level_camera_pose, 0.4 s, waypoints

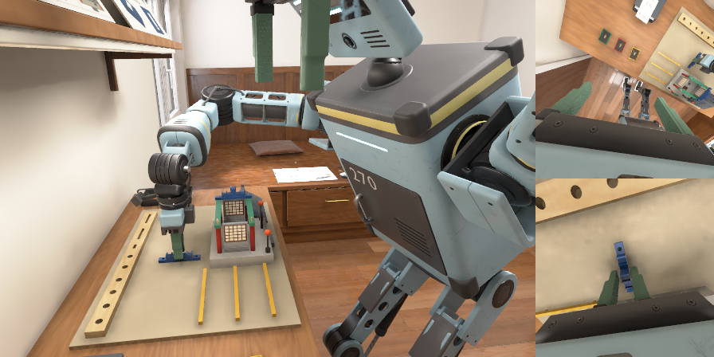R -222 441 728, 0 100 0, -12 0 99, 22. L 17 18 376, 0 100 0, -37 0 93, 110. Base. Camera 478, -1 34 94, 100 2 0
R445610432500600500488500599022 L504505344500600500463500593110 B500500500

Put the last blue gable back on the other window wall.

R445611432500600500488500599000
